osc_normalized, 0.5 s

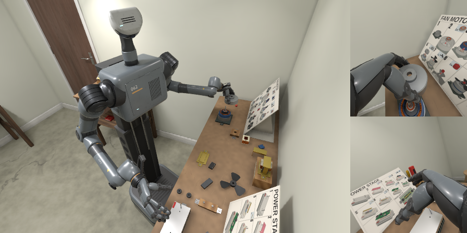R 463 -239 211, 77 50 -39, 61 -76 22, 96, tips 17 -13 122, 29 106 123, 6 107 125, -18 107 121. L 277 615 168, 44 13 -89, 27 -96 0, 90, tips 17 4 124, 29 -103 124, 6 -102 125, -14 -43 56. Base. Camera 746 -434 897, -56 55 -62, 74 67 -7

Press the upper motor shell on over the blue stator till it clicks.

[0.000, 0.000, 0.000, 0.000, 0.000, 0.000, -1.00, 0.000, 0.000, 0.000, 0.000, 0.000, 0.000, 0.000, 0.000, 0.000, 0.000, 0.000, 0.000, -0.068, -0.277, -0.092, 0.000, 0.001, 0.013, -0.57, 0.000, 0.000, 0.000, 0.000, 0.000, 0.000, 0.000, 0.000, 0.000, 0.000, 0.000, 0.000, 0.000, 0.000, 0.000]
